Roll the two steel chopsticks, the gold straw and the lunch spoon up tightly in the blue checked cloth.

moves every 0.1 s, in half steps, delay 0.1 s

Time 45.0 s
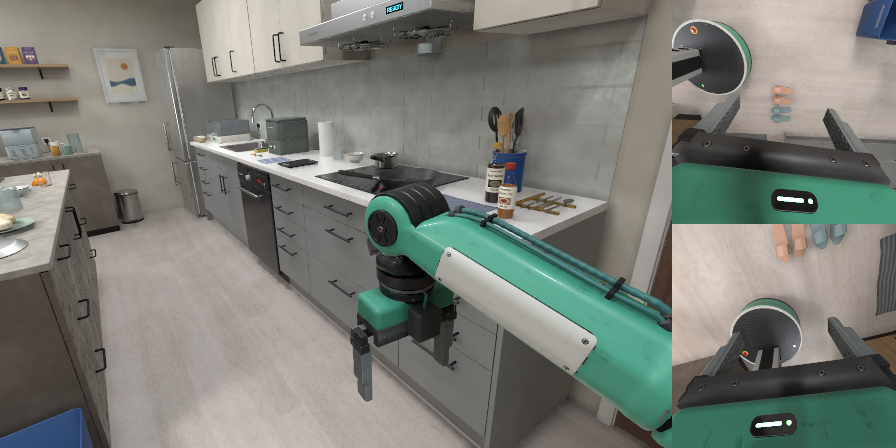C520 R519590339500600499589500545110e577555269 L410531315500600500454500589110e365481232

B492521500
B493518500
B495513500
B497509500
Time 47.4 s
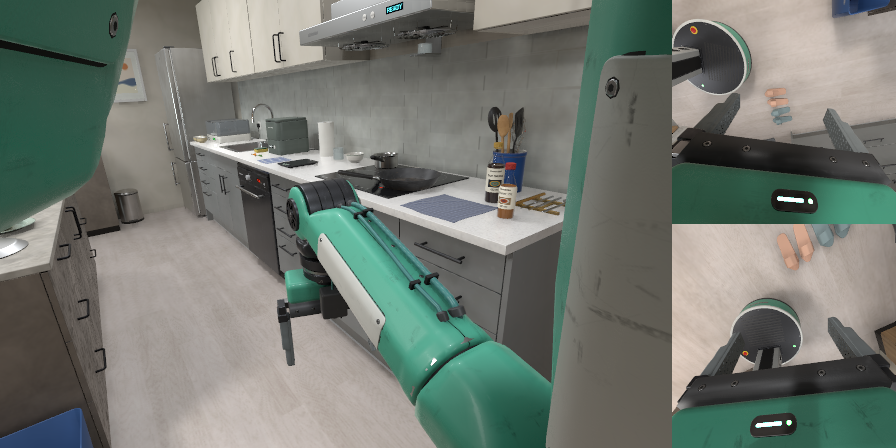C520 R496590358500600499598500518110e531555276 L385531367500600500482500598110e318481305

B551539455
B554541453
B554541453
B555542452
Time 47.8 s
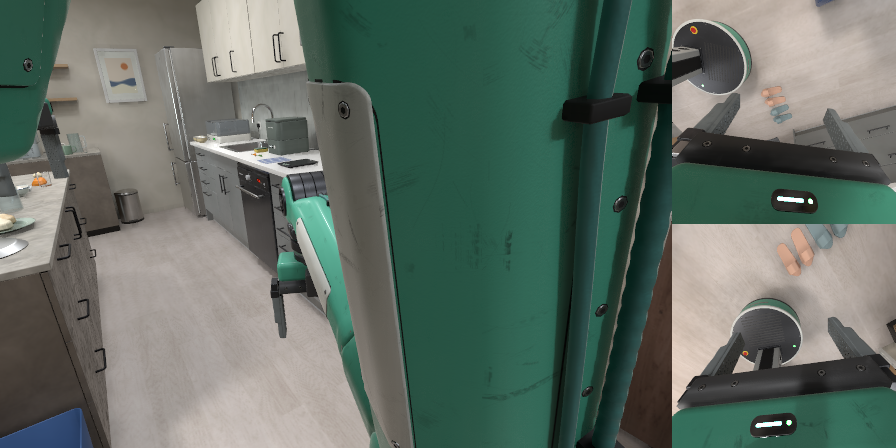C520 R493590370500600499600500506110e518555283 L383531392500600500494500600110e310481335

B557543450
B558544449
B558544449
B559544449
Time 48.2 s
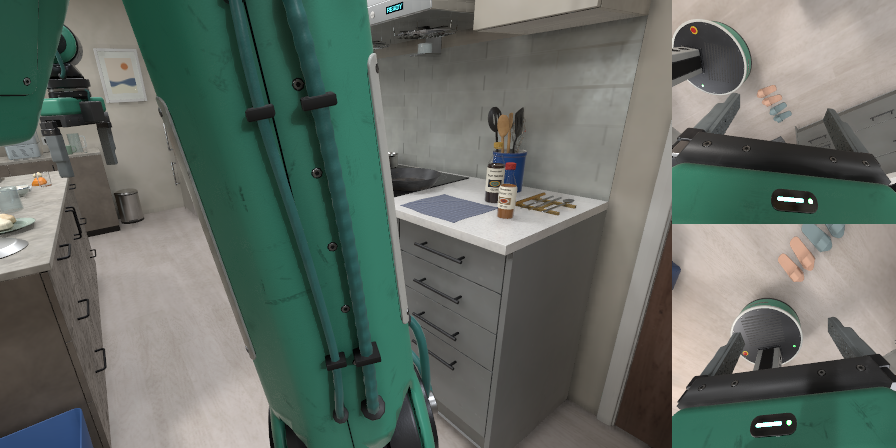C520 R490590388500600499599500488110e498555300 L385531429500600500511500599110e303481391

B559545449
B561546447
B560545448
B560545448
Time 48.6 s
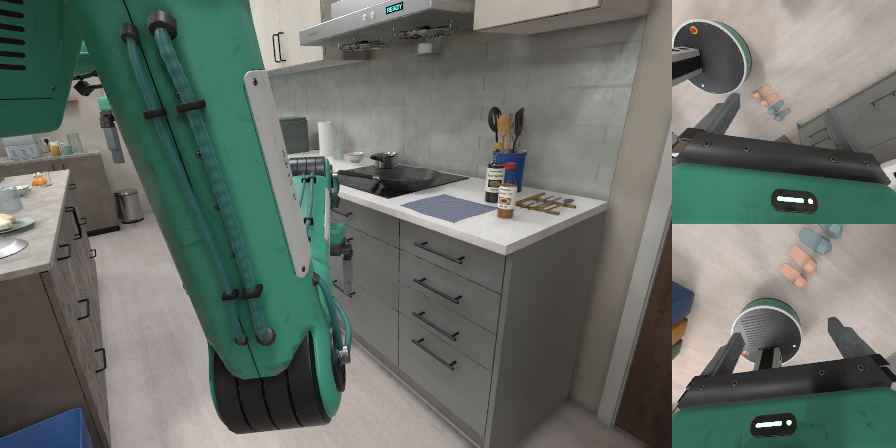C520 R490590405500600499596500473110e484555317 L393531462500600500527500596110e306481437

B559545448
B559544448
B558544449
B557544450
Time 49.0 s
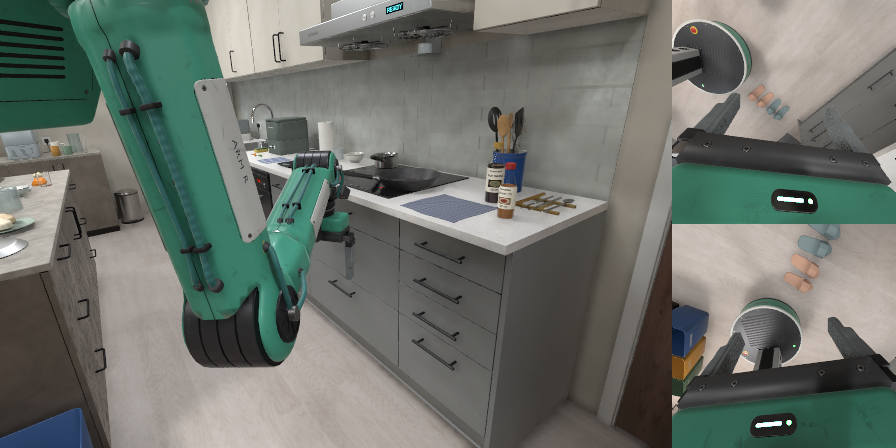C520 R493590422500600499591500458110e474555335 L406531493500600500542500591110e316481482

B557544450
B555541452
B554540454
B553540454
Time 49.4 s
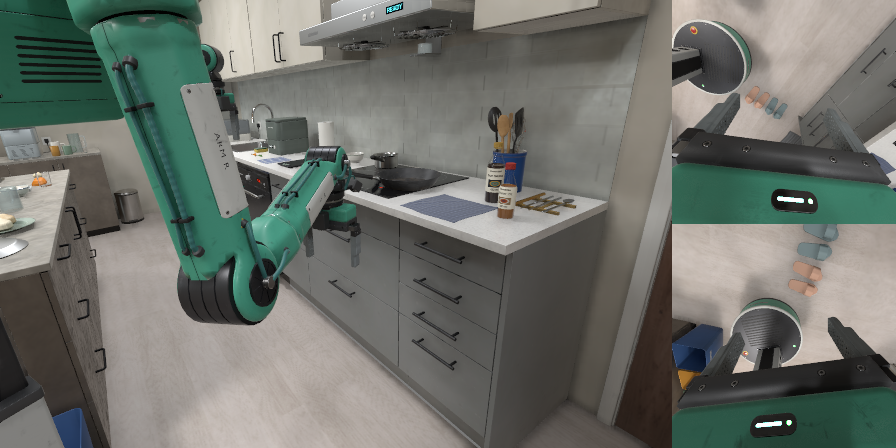C520 R498590437500600499583500445110e466555354 L423531520500600500555500584110e332481522

B551539455
B549537457
B546536460
B544535461
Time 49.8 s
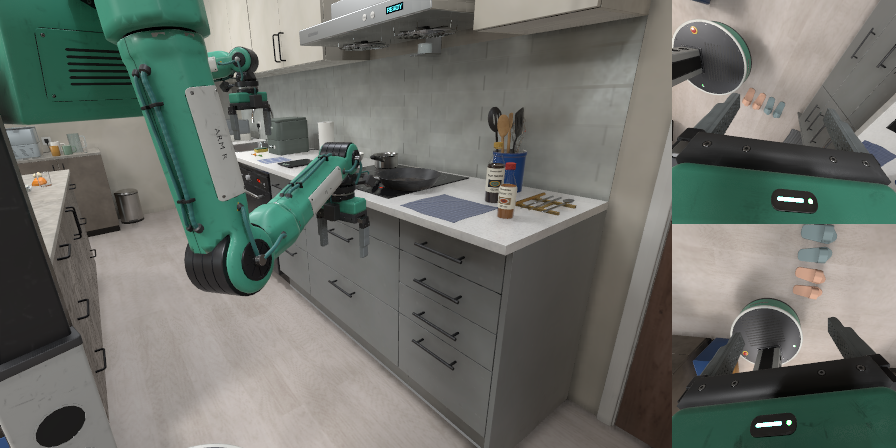C520 R505590450499600499575500434110e462555371 L441531542500600500566500576110e351481556

B542532463
B540531465
B537529467
B534527469
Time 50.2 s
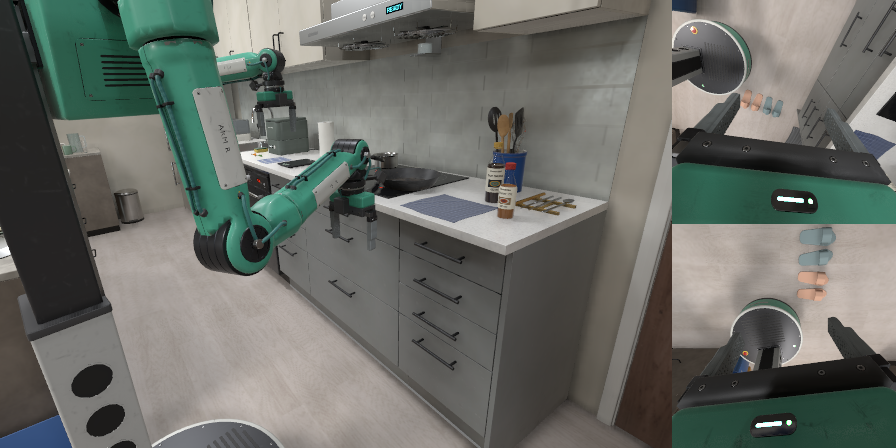C520 R511590459499600499568500426110e460555386 L459531558500600500573500568110e370481581

B531524473
B529523475
B525520477
B522518480
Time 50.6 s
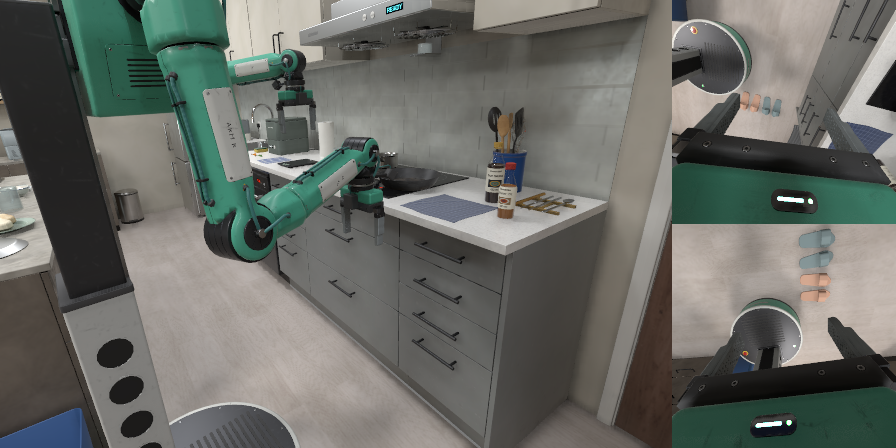C520 R516590465499600499562500422110e459555394 L471531568500600500578500562110e381481595

B519516483
B516513486
B513510488
B510508491
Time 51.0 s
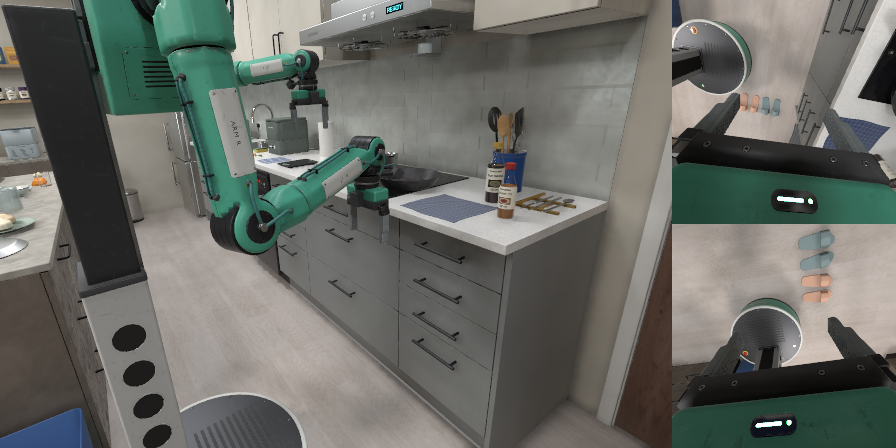C520 R520590470499600499557500418110e459555402 L481531575500600500582500558110e394481608

B507506494
hold
hold
hold
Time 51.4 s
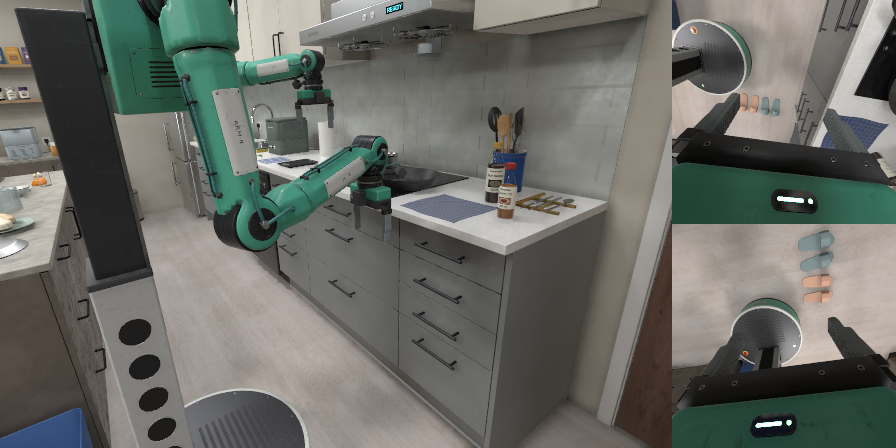C520 R521590471499600499556500417110e459555404 L484531577500600500583500556110e397481610

hold
hold
hold
hold
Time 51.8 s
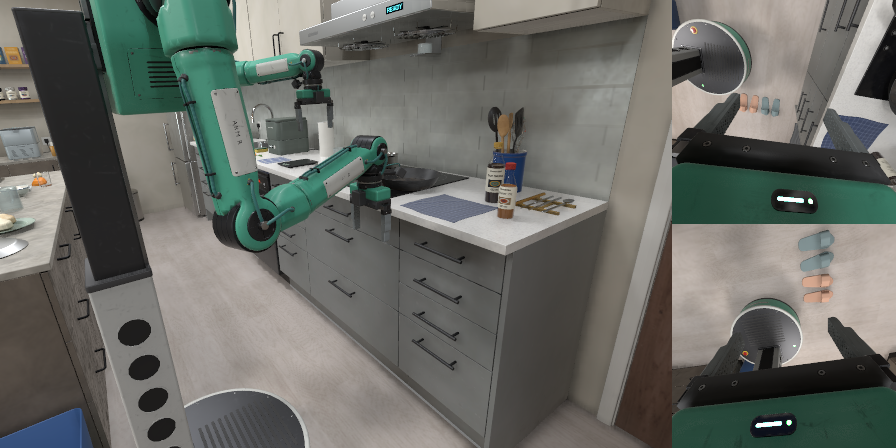C520 R521590471499600500556500417110e460555404 L484531576500600500583500556110e397481610

hold
hold
R499498497
R504498501
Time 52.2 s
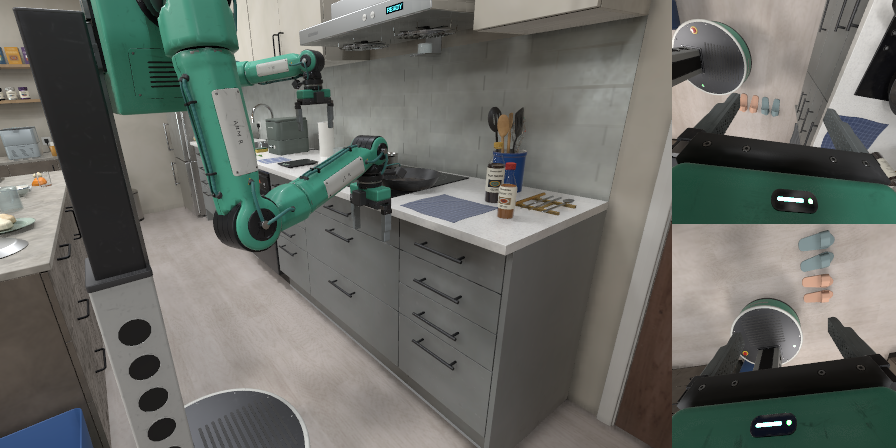C520 R521590471499600500556500417110e460555404 L484531576500600500583500556110e397481610

R519498508502500501500e524498506
R537496517504498501500e545494508
R554492523508498503500e562488512
R572486528509498504500e578482515
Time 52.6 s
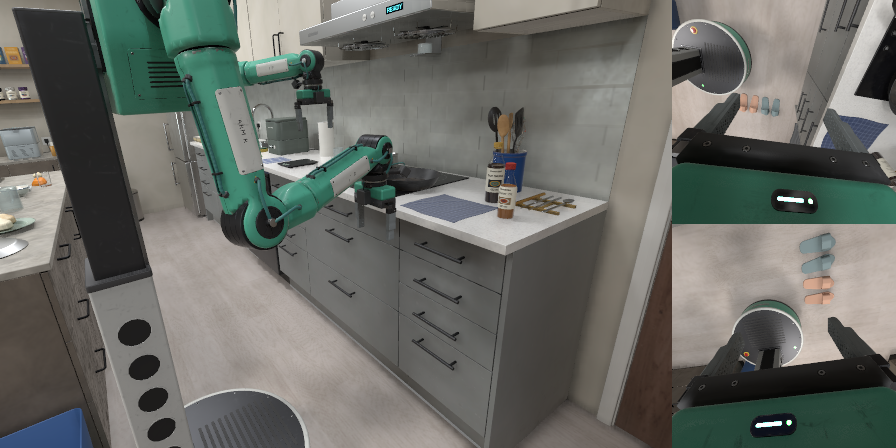C520 R525590473499600501557501418110e464554405 L484531576500600500583500556110e397481610

R587478528511500502500e592476517
R600468529512502503500e601468518
R610458529515504503500e608458518
R615446525515506503500e609448516
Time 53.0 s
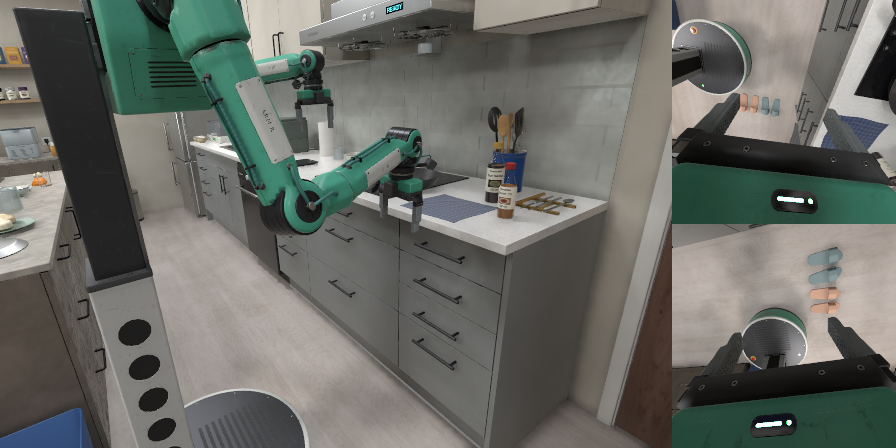C520 R544586480496600508556509418110e483549409 L484531576500600500583500556110e397481610

R616436520517508504500e606442514
R613428514517510504500e597438513
R607424508518512502500e587436509
R596422503518512502500e575436506
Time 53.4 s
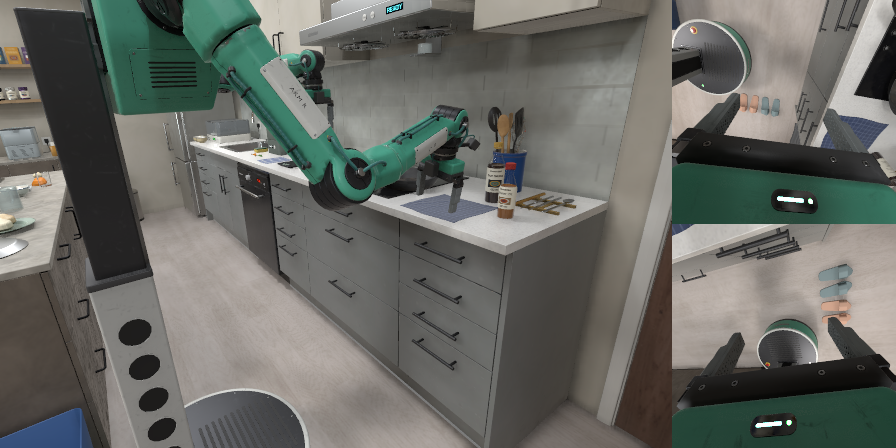C520 R573571486494597522550522416110e510534412 L484531576500600500583500556110e396481610

R582426499518510502500e563442505
R566438498513508502500e550452504
R547452497509508501500e537462505
R525470498507506500500e521476504
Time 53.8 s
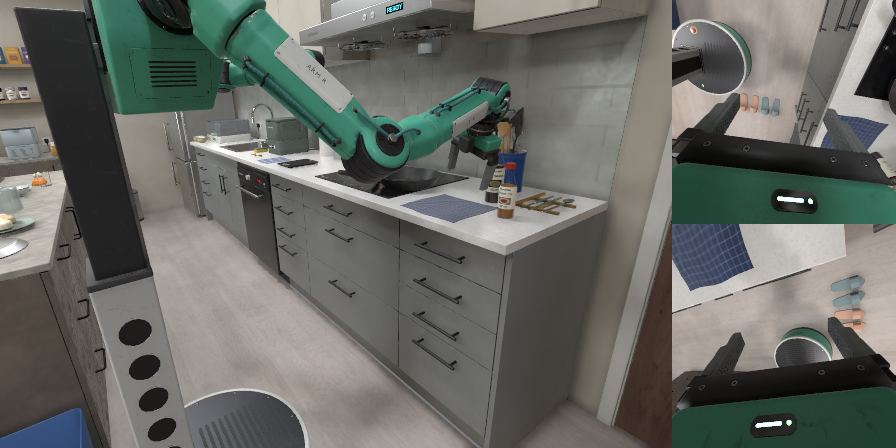C520 R589558486493594532544532416110e520525412 L484531576500600500583500556110e396481610

R508486498
hold
hold
R498498499
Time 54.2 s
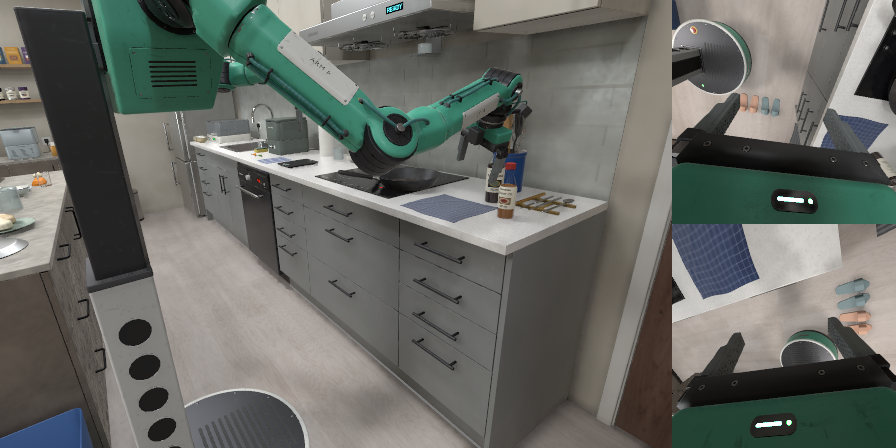C520 R592554486494593535542534416110e522522412 L484531576500600500583500556110e396481610

hold
L501498496
L506500487497498498500
L513502473489498495500
L523502458483496494500e518506495
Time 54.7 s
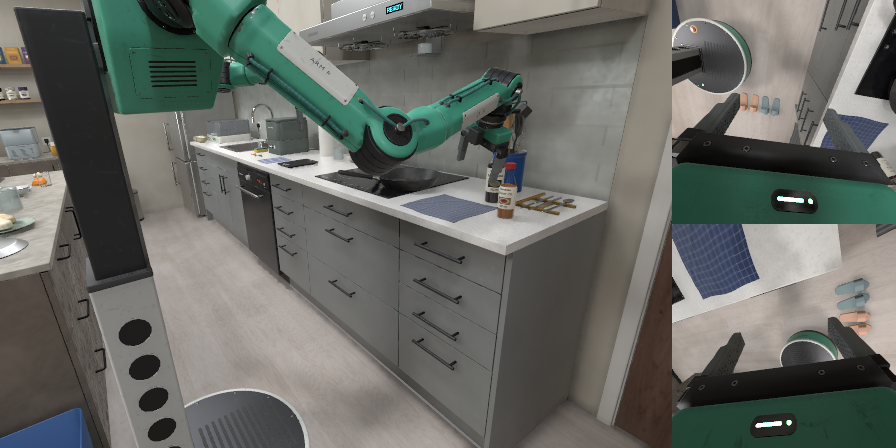C520 R592554486494593535542534416110e522522412 L485531574501600498582500557110e397482609

L532500444477492492500e523504494
L541498429470490490500e527508491
L547496414464488489500e532514487
L554488399457484489500e536516485
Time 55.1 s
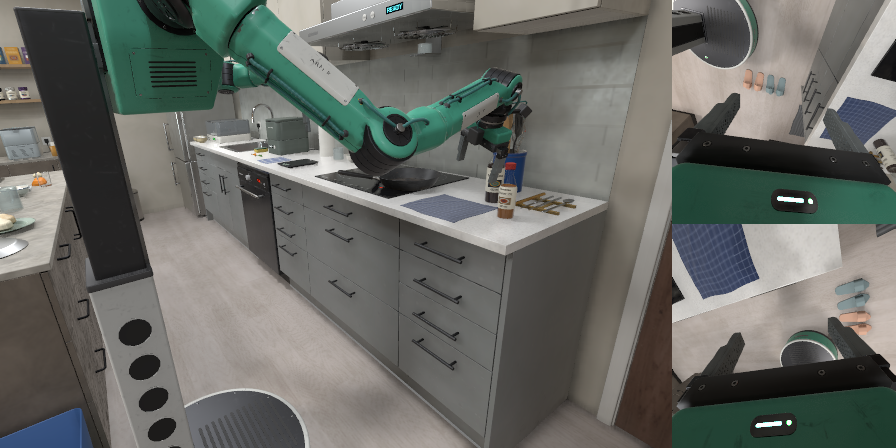C520 R592554486494593535542534416110e522522412 L492532564507598482579506560110e401482608

L562478390450480489500e540514483
L566468383446476491500e542518480
L572454378439472494500e545524475
L576440375433468497500e547526471
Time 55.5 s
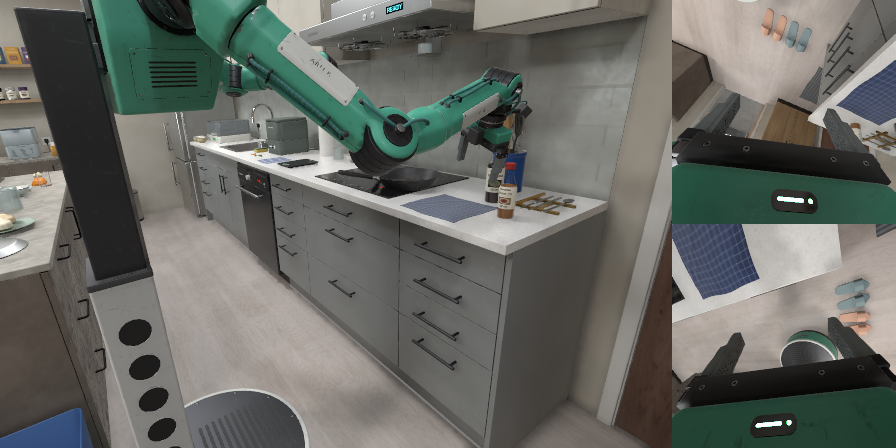C520 R592554486494593535542534416110e522522412 L507527537520582447569526567110e412487603

L584426378428462501500e551522469
L588418388425460506500e552524465
L590410401420458512500e552528460
L597406417416454519500e554528457
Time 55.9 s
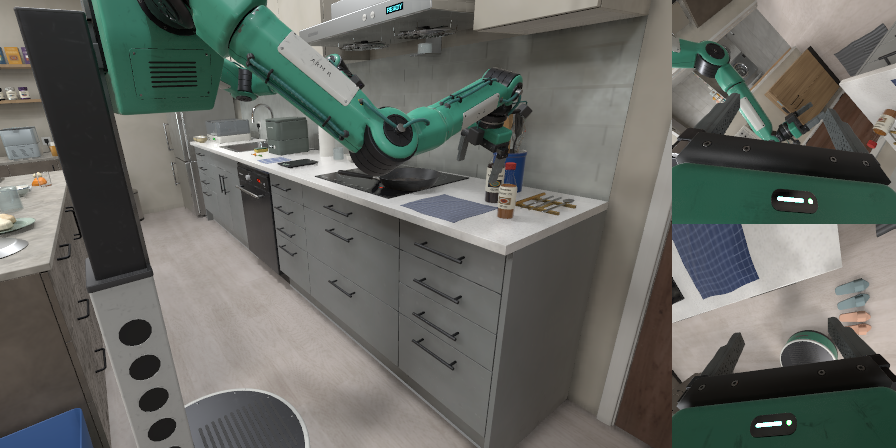C520 R592554486494593535542534416110e522522412 L526511512538546419549564559110e423491596

L602408435414452525500e554526454
L604416453414450530500e553528448
L606432473415450535500e550528445
L605452489415450543500e550528442
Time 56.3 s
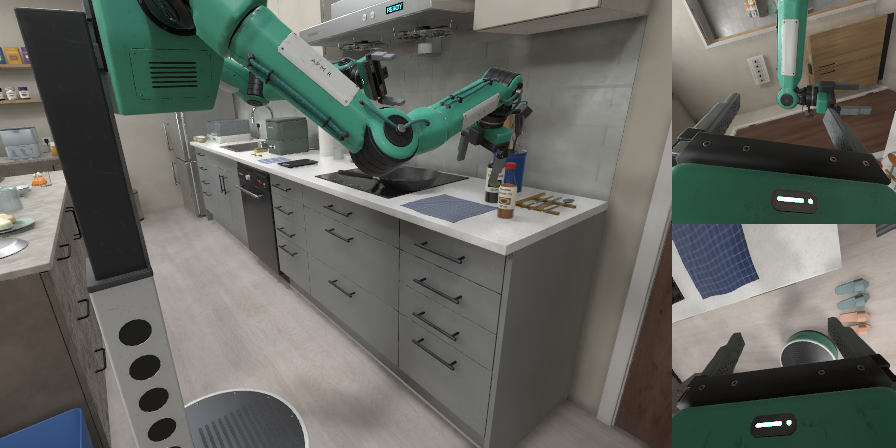C520 R593554486494593535542534416110e522522412 L549492499562504422517597518110e435495586

L600476501415450547500
L593502508417450551500
L581528512421450556500e546520437
L567552510424450558500e543520435
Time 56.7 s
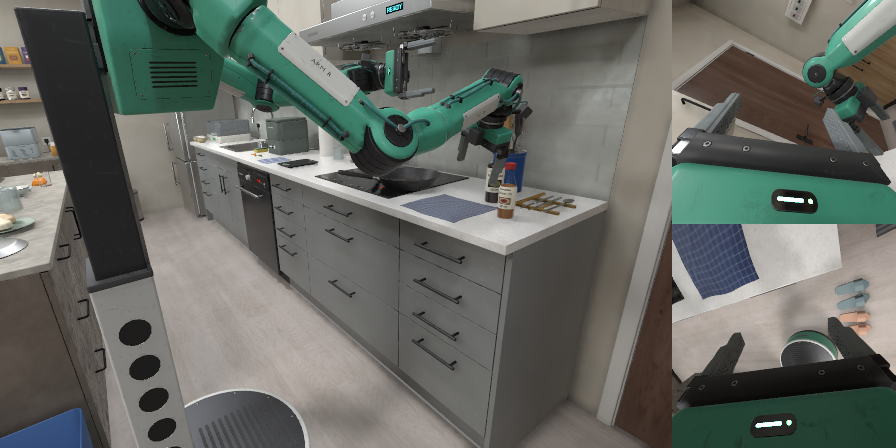C520 R593554486494593535542534416110e522522412 L569489499585491447488593464110e443499577

L550572504431452558500e538516434
L534584499437454559500
L515594495442456560500e535508439
L499596497451456557500e528506446
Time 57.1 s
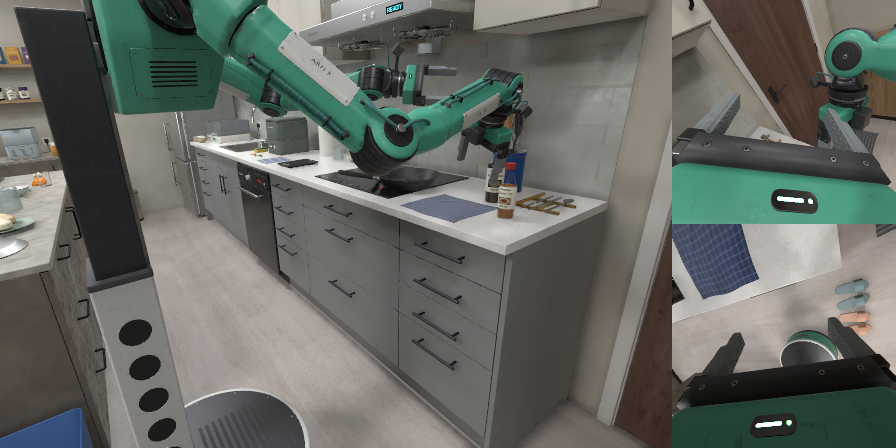C520 R593554486494593535542534416110e522522412 L582503500597512480477551417110e451502563

L486588503461456553500e527500451
L477578506468458549500e523496458
L470570509473460545500e520496463
L465560510478462541500e518494469
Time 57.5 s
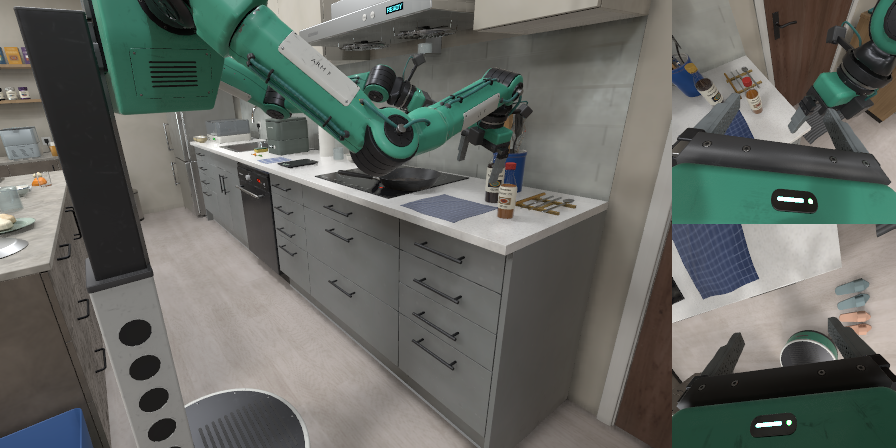C520 R593554486494593535542534416110e522522412 L580525500586551503497512401110e457504552

L461554508483466537500e516496472
L462542504486470532500e513496473
L462534504489474528500e511496476
L466526501492480523500e510496480
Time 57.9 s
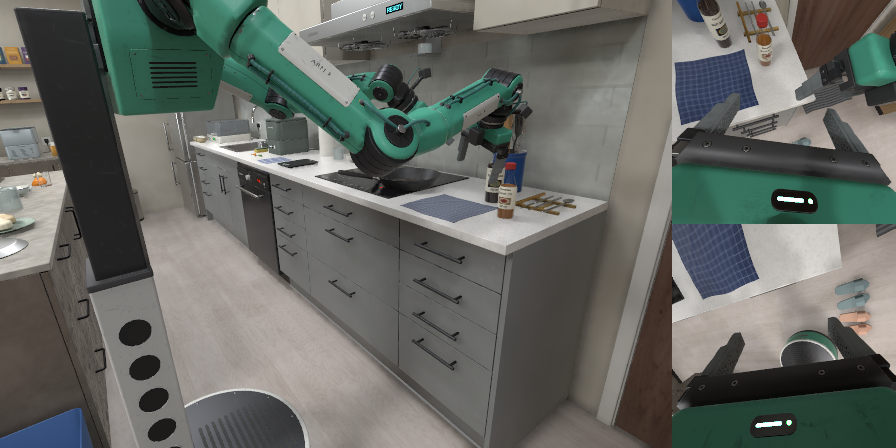C520 R593554486494593535542534416110e522522412 L573536501569571514517502402110e459503548

L471522500492484519500e508496484
L477512499496488514500
L484506499497492508500
L491502499499496504500
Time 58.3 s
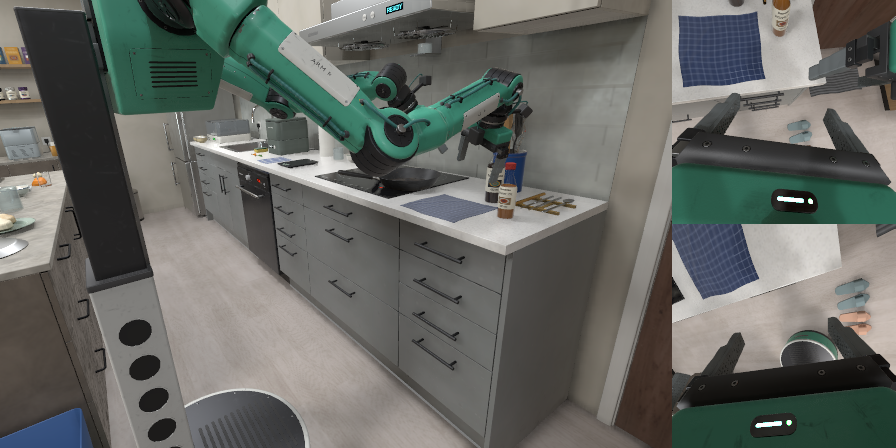C520 R593554486494593535542534416110e522522412 L568541501556581517530500405110e460503545

L494500501
hold
hold
hold
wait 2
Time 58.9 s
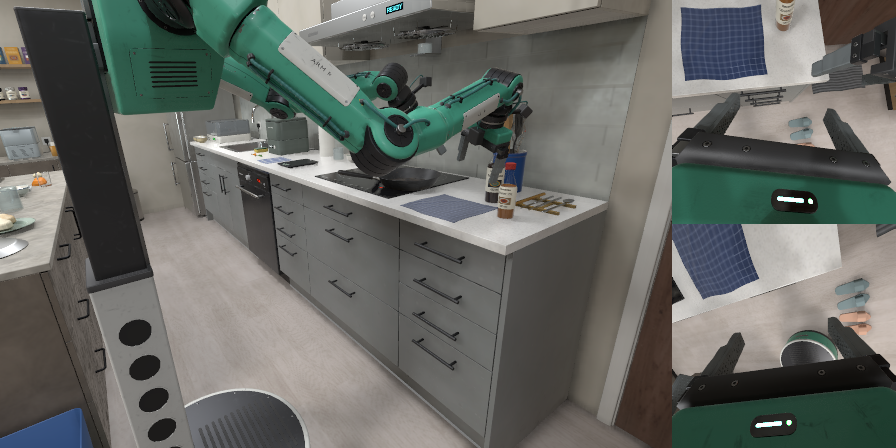C520 R593554486494593535542534416110e522522412 L567542501554582518531500405110e460503545

L495496504
L494496506
hold
hold
L496498499
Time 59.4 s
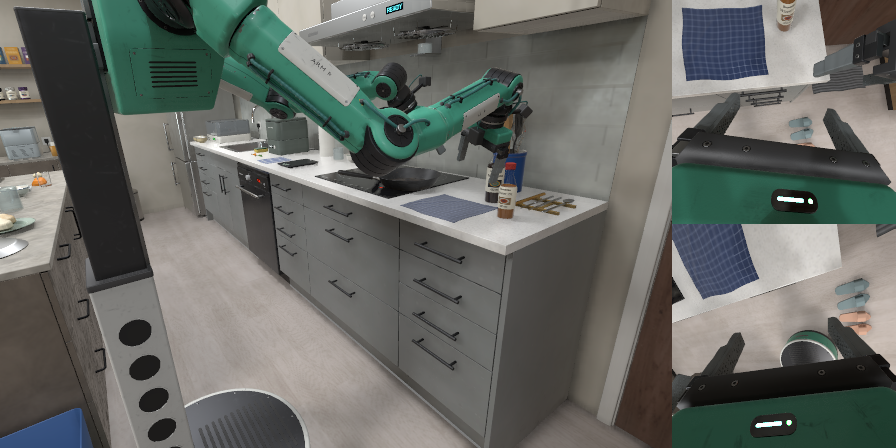C520 R593554486494593535542534416110e522522412 L566541502554582518532500405110e460503545

hold
B502500500
B507499501
B513498502
B519498503
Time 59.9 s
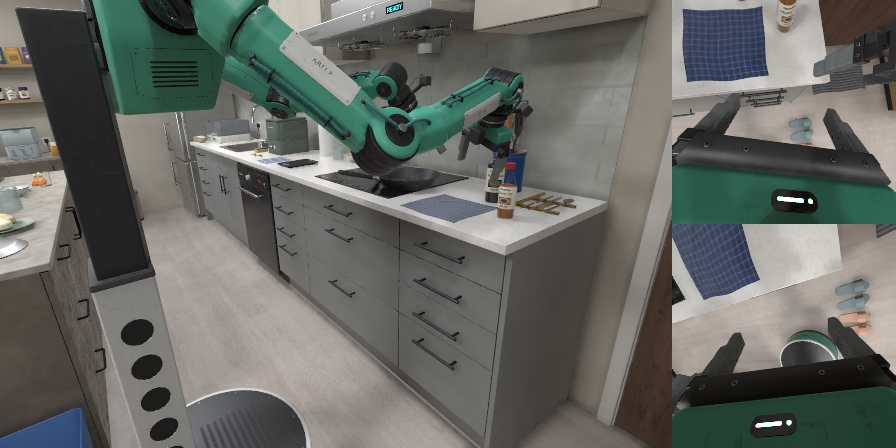C520 R594554487494593535542534416110e525522413 L568541503554582518532500405110e462503547

B525497504
B530496505
B536496506
B540495507
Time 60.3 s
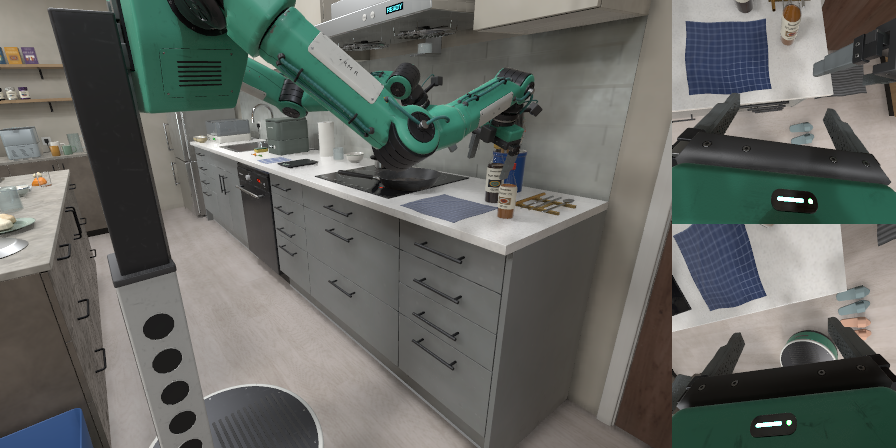C520 R606554496494593535543534417110e537522422 L580541512554582519533500406110e473503553

B543494507
B546494508
B550495508
B552494508
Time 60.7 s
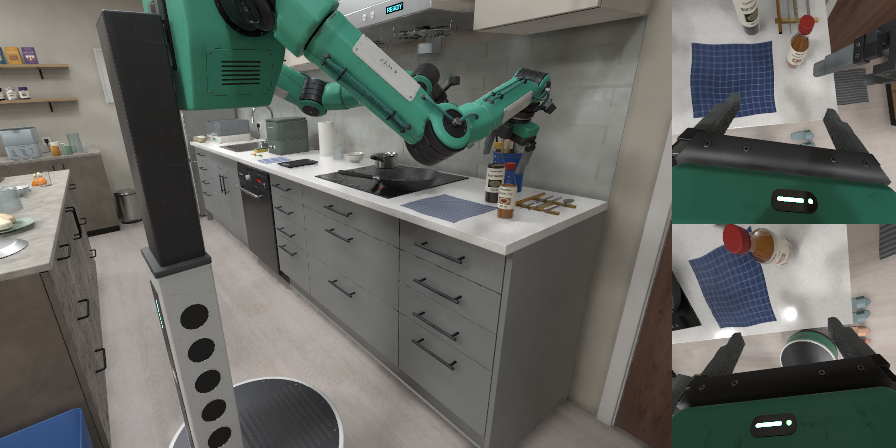C520 R623554510493593535545534418110e556522434 L596541525553582521535500406110e488503565

B553494508
B554494509
B554494509
B552493509
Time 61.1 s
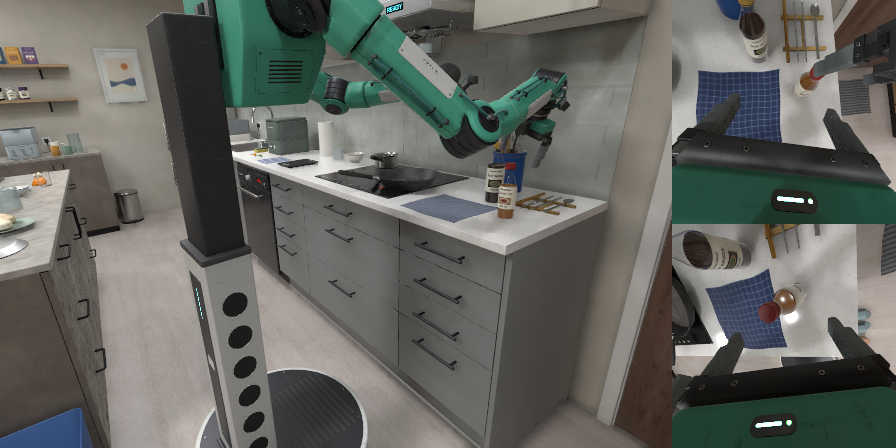C520 R642554528492593535547534419110e577522449 L615542542553582522538500407110e506503578

B550494508
B548494508
B545495507
B541495507
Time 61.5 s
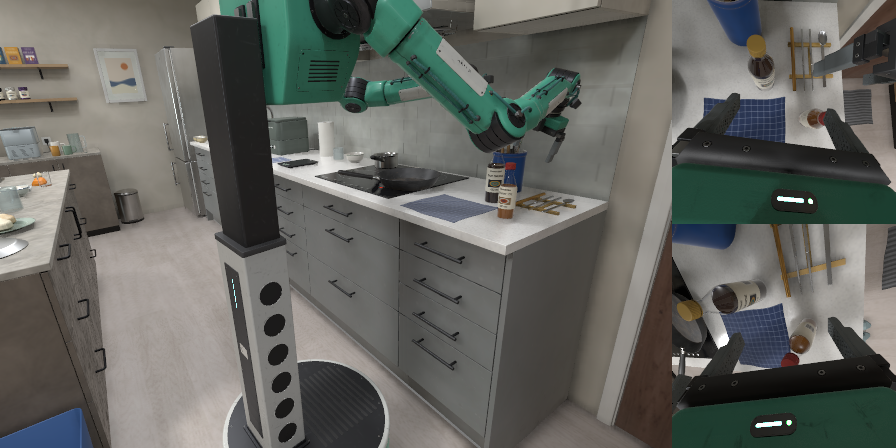C520 R660554543491593535549534420110e596522463 L632542557552582523540500408110e522503590

B537495506
B532496505
B526497504
B521498504
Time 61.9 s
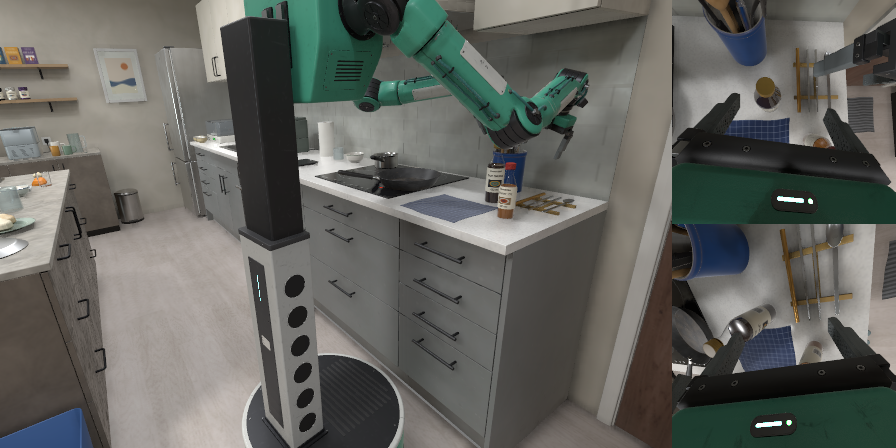C520 R671554554490593534550534421110e608522473 L643542567552582524541500409110e532503599

B515498503
B509499501
hold
hold
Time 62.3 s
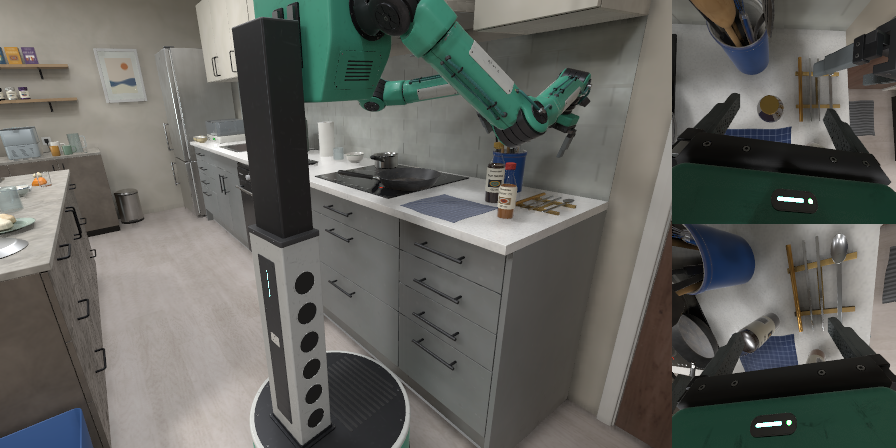C520 R674554558490593534551534421110e612522476 L647542571552582524542500409110e536503602

hold
hold
hold
L502510511500502500460
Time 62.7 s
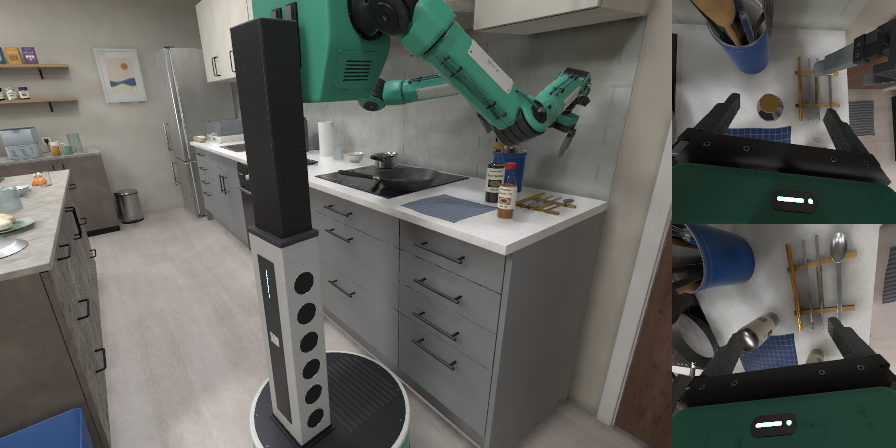C520 R674554557490593534551534421110e612522476 L646541570552582524542500409110e536503602

L504520519500502500460
L505532529500504500460
L508538532498504499462
L505542525
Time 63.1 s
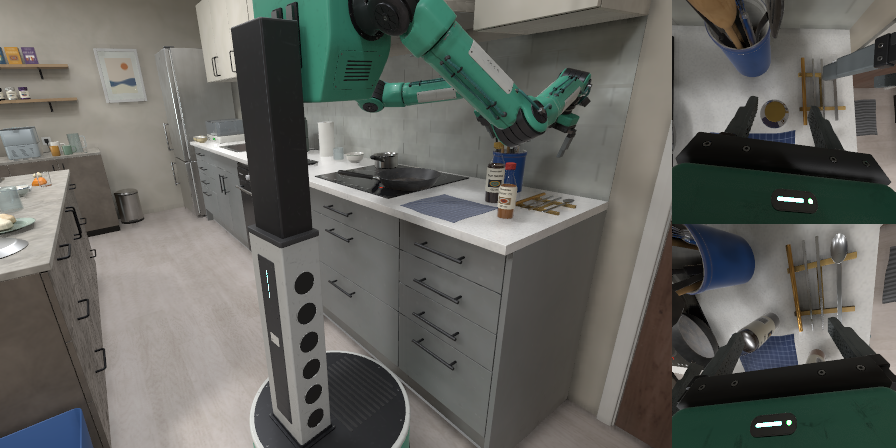C520 R674554557490593534551534421110e612522476 L648548576552582523540500408046e534505602

L501538513501502498500
L499530504
L497522501
L496510499
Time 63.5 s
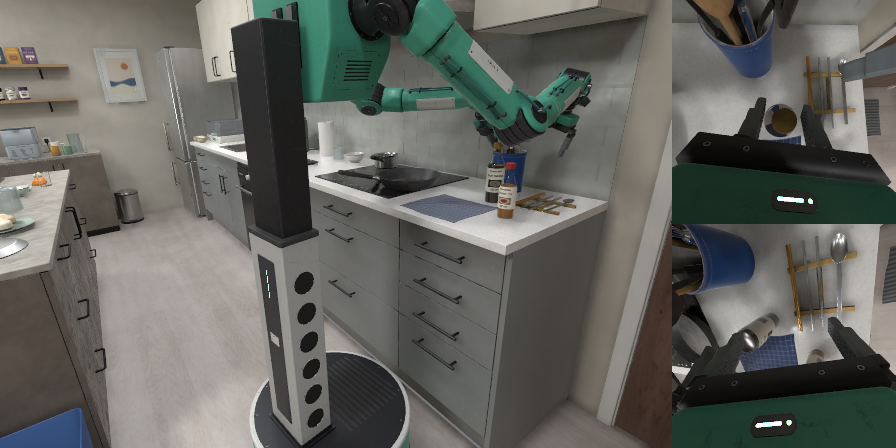C520 R674554557490593534551534421110e612522476 L649556577553582523539500408046e533507601

hold
hold
L497496501500500500460
L497496501500500500460
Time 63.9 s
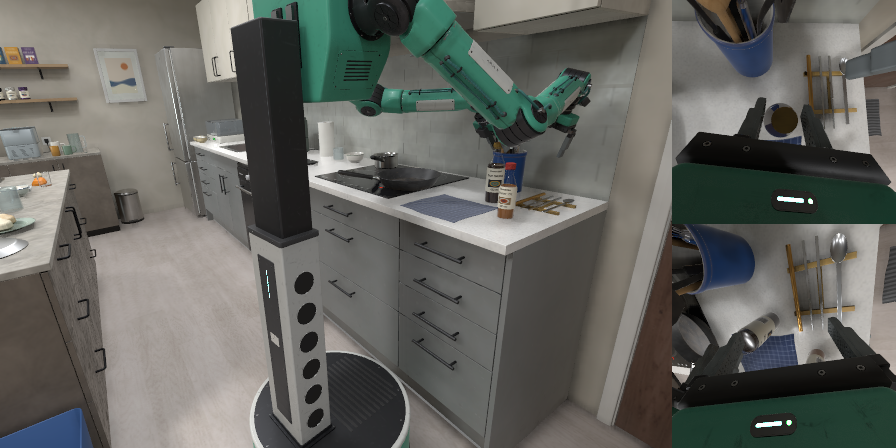C520 R674554557490593534551534421110e612522476 L649556577553582523539500408046e533508601

L496496499500500500460
L496498499500500500490
L496498499498500499490
L496498499498500499490
hold
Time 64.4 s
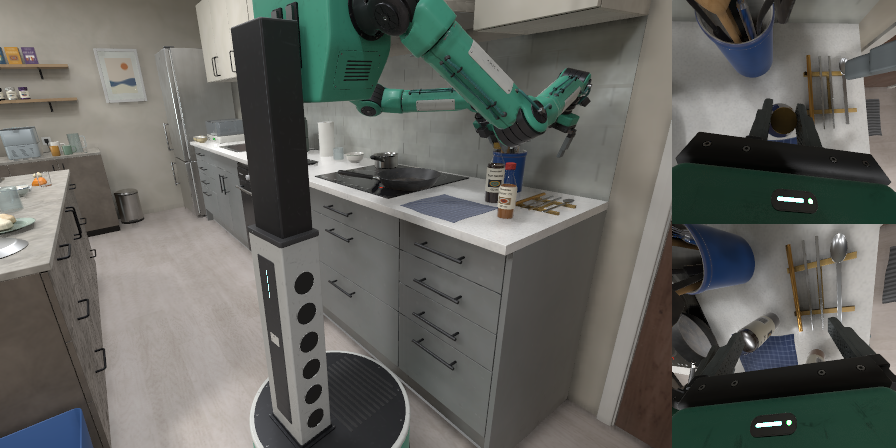C520 R674554557490593534551534421110e612522476 L649556577553582523539500408029e533508601

hold
hold
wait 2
L496490502
L494482506
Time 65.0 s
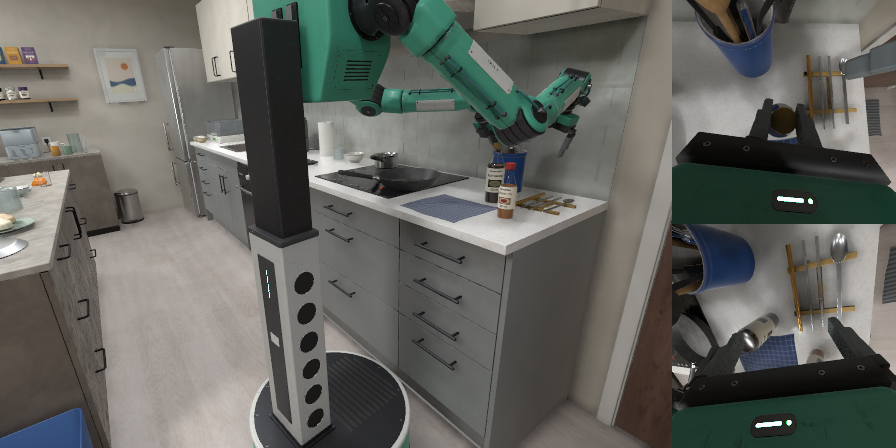C520 R674554557490593534551534421110e612522476 L649556577553582523539500408029e533508601

L491474518500500500500
L485470533e493486529
L477472554e483488544
L471480570e474494547
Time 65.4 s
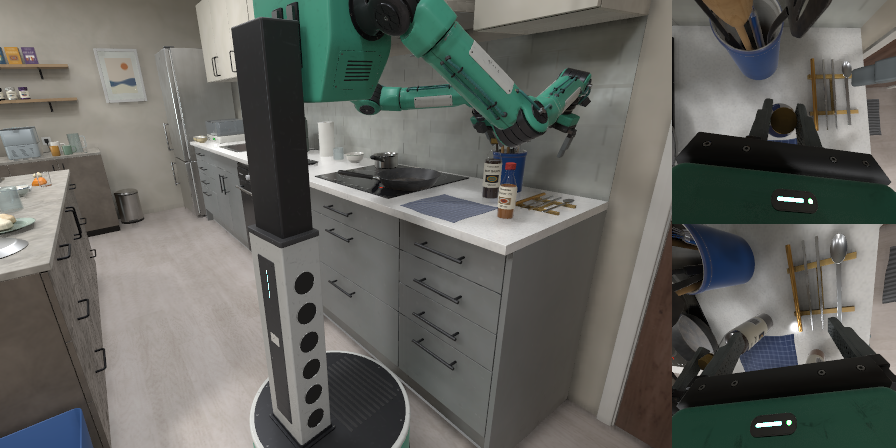C520 R674554557490593534551534421110e612522476 L647552583553582522539500408029e532507605

L468488582e468498549
L467492584e466498549
L467494584e467498548
L469494585e465496546
